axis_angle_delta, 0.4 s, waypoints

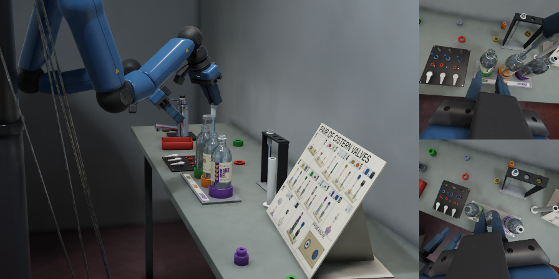R 520 68 1112, 43 24 -87, 50 -87 0, 15. L 423 169 1039, 70 -5 -71, -7 -100 0, 32. Base. Camera 49 -1604 1383, 26 94 -23, 97 -26 2

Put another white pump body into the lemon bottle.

right position: -0.1 0.0 -6.3; rotation: 0.62 -0.78 0.13 0.1; gripper: 1.0
left position: 0.0 0.0 0.0
base: 0.0 0.0 0.0
